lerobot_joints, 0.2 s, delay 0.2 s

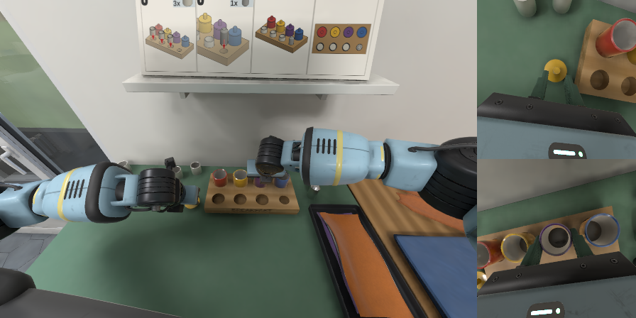R joints 118 14 -106 90 64 -67 78, 593 -17 68, 46 5 -89, 12 -99 0, 53. L joints 92 53 -81 130 -134 88 -97, 469 219 57, 46 5 -88, 12 -99 0, 32. Torso joints 415. Base. Head 8 42. Camera 193 12 508, 74 10 -67, 14 -99 0
{"right_j1.pos": 118.2, "right_j2.pos": 14.2, "right_j3.pos": -105.9, "right_j4.pos": 89.8, "right_j5.pos": 64.4, "right_j6.pos": -66.7, "right_j7.pos": 77.7, "right_grip.pos": 48, "left_j1.pos": 92.5, "left_j2.pos": 52.7, "left_j3.pos": -81.0, "left_j4.pos": 129.9, "left_j5.pos": -134.5, "left_j6.pos": 87.8, "left_j7.pos": -97.3, "left_grip.pos": 29, "t1.pos": 414.6, "forward.pos": 0.0, "left.pos": 0.0, "turn_left.pos": 0.0, "pan.pos": 8.0, "tilt.pos": 42.0}

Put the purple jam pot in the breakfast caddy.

{"right_j1.pos": 117.3, "right_j2.pos": 14.1, "right_j3.pos": -106.2, "right_j4.pos": 89.4, "right_j5.pos": 63.5, "right_j6.pos": -66.2, "right_j7.pos": 78.0, "right_grip.pos": 42, "left_j1.pos": 92.5, "left_j2.pos": 52.7, "left_j3.pos": -81.0, "left_j4.pos": 129.9, "left_j5.pos": -134.5, "left_j6.pos": 87.7, "left_j7.pos": -97.4, "left_grip.pos": 29, "t1.pos": 414.5, "forward.pos": -0.1, "left.pos": -0.1, "turn_left.pos": 0.0, "pan.pos": 8.1, "tilt.pos": 42.0}
